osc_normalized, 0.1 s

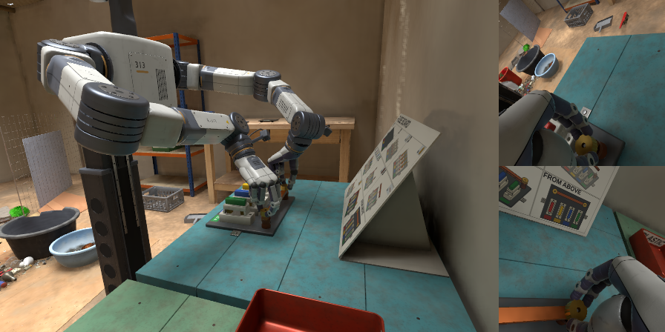R 514 -87 860, 0 0 -100, 88 -47 0, 19, tips 15 30 124, 25 63 126, 6 64 125, -10 43 56, -22 42 51. L 513 115 859, 0 -1 -100, 85 -53 0, 18, tips 16 -30 124, 24 -62 125, 7 -65 126, -10 -43 56, -22 -42 51. Base. Camera 734 -684 1138, -38 89 -25, 92 38 -5

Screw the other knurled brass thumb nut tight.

[0.000, 0.000, 0.000, 0.000, 0.000, 0.000, 0.92, -0.009, -0.043, 0.022, 0.005, 0.018, 0.005, 0.000, 0.014, 0.008, 0.000, 0.000, 0.000, 0.000, 0.000, 0.000, 0.000, 0.000, 0.000, 0.000, 0.000, 0.000, 0.93, -0.004, 0.037, 0.021, 0.005, -0.022, 0.008, 0.002, -0.019, 0.009, 0.000, 0.000, 0.000, 0.000, 0.000, 0.000, 0.000, 0.000, 0.000]
